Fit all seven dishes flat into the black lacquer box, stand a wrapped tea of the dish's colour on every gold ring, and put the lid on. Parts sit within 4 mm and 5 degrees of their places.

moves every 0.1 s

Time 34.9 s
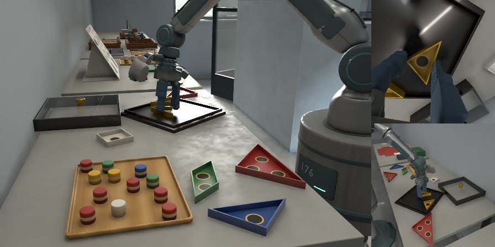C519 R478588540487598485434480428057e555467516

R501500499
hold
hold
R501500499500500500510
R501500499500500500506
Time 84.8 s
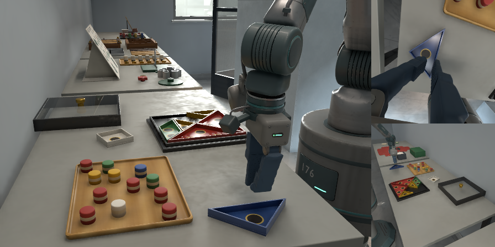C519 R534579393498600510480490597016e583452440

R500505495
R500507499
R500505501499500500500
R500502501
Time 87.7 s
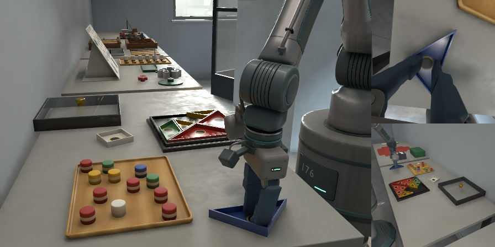C519 R533593392498600509477491597025e578458434

R500485501
R499470503500502500500
R498461509500504500500
R493465523499511500500
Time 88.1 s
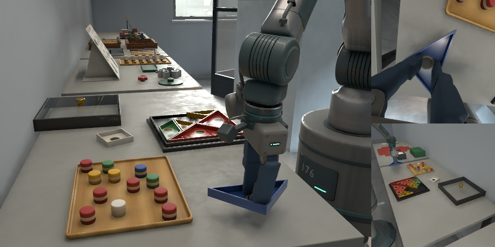C519 R532581395498600508481491598025e581453439

R488478538500518500500
R482490552500526499500
R480496560500530499500
R479499564500532500500
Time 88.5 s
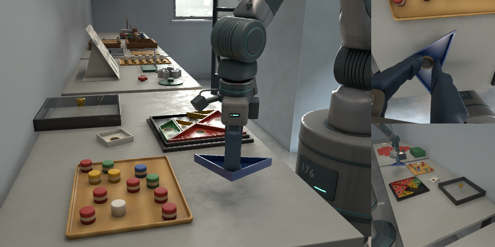C519 R525577413502600508514492599025e580448451

R479499564501532500500
R479499564501532500500
R479499563501532500500
R479499563501532500500
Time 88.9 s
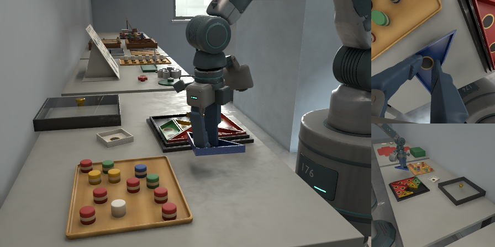C519 R514577443506600506563492578025e576447463

R479499563501531500500
R479499564501531501500
R479499564501532501500
R478499563501532500500
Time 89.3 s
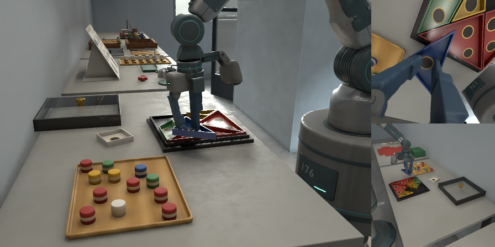C519 R506577466508600503588492546025e571448475

R478499562501532500500
R478499562501532501500
R479499563501532501500
R478499563501532500500
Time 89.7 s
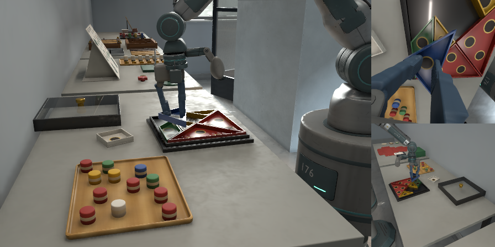C519 R495577496509600499599491494025e564452487

R478499561501531500500
R480499557501529500500
R484499549501525501500
R489503533501517501500
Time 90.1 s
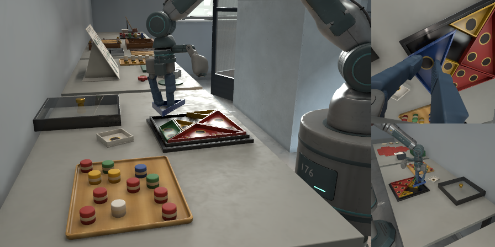C519 R486577519508600495589491456025e558458499

R494507517501509501500
R498510505
R500510501
R501506500
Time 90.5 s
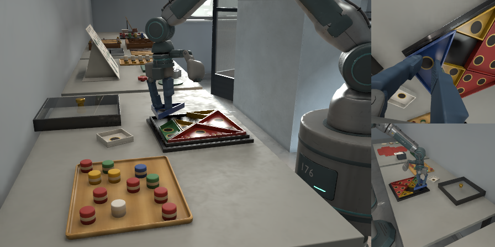C519 R485582521508600496587491452025e555462502

R501501499500500500500
hold
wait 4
R502498498
hold
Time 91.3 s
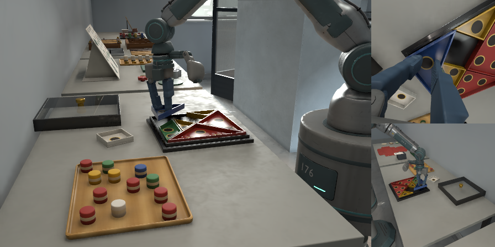C519 R485582521508600495587491451025e554462502

hold
hold
R501500500501500500500
R501502501501501500500
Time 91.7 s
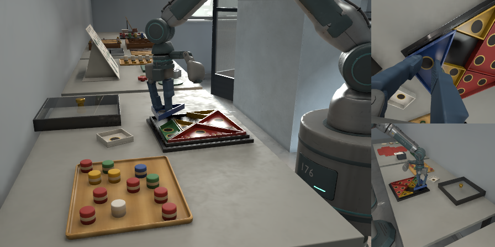C519 R485582521508600496587491451025e554462502

R501505500501501500500
R501507500
R501508500
R501509500
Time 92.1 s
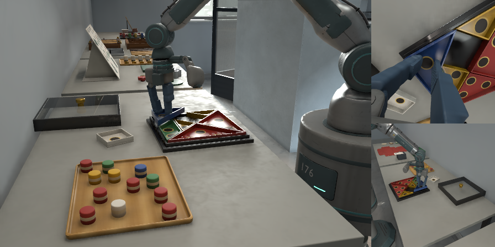C519 R485586521508600497587492451025e553463502

R501509500
R501509500
R501507500
R500507500
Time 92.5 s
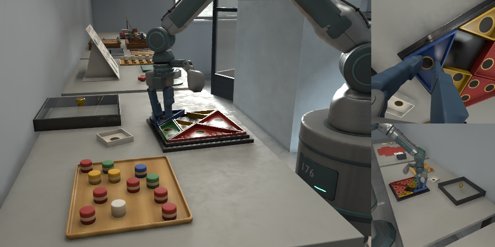C519 R485588521507600497587493451024e552464502

R500506501
hold
hold
R501498501
R501491501
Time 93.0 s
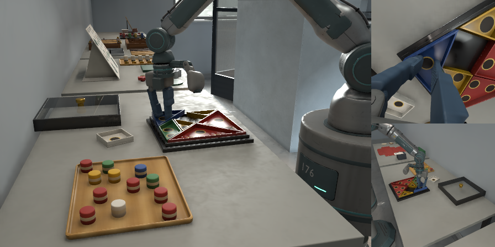C519 R485589521507600497587492451024e551465502

R501481501
R501475500
R502482498499500501500
R502494498
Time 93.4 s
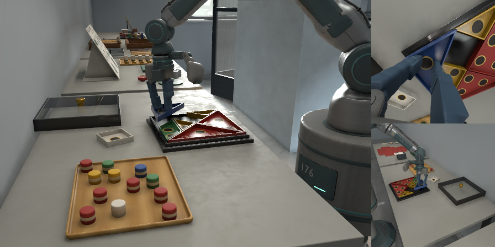C519 R485582521507600496587492451025e555462502

hold
hold
hold
hold
R502500499499500500500
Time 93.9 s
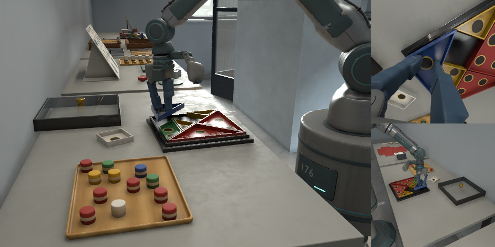C519 R485582521507600496587492451025e555462502

R502502499498500499500
R502505499
R502507499499500500500
R502509499
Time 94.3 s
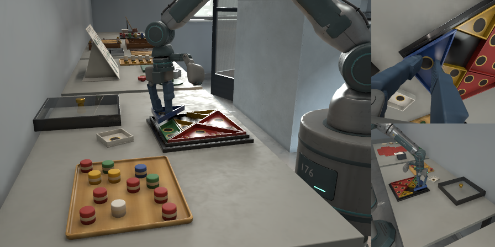C519 R485585521508599494587490451025e553463503

R501509500
R501509500
R501508500
R500506500
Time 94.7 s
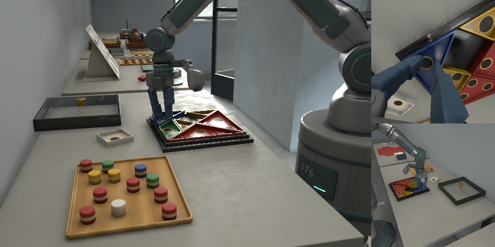C519 R485589521508599493587490451025e551465503

R500503500
hold
hold
R501499499500501500493
